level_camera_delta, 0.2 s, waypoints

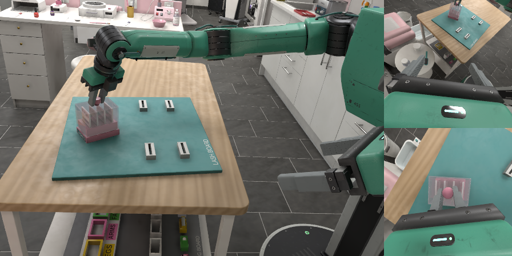R -245 443 892, -30 92 24, 63 0 78, 24. L 197 260 380, -54 59 60, 71 -5 70, 110. Camera 573, 5 50 87, 100 -10 0

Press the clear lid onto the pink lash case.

R500504500500500499476 L500500500
